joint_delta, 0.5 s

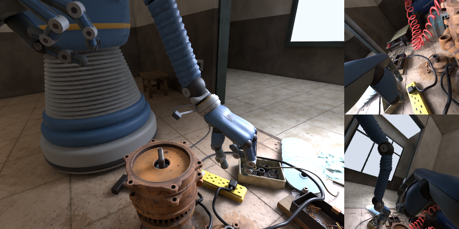R joints 94 23 15 112 -81 68 -7, 479 -30 532, 16 71 -69, 45 57 69, 30, tips 26 47 198, 41 102 200, 11 103 199, -18 65 106. L joints 60 -16 -32 57 42 26 14, 645 344 117, 5 10 -99, -91 -41 -9, 25, tips 26 -40 198, 28 -110 200, 11 -70 119, -18 -65 106. Torso joints 25. Camera 974 -58 546, -81 42 -41, 48 87 -6

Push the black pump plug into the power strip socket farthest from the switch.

R501501500502501499499501t500500500m500501500r500500500 L666549664773336651522501t500500500i499501500m500500500r500500500
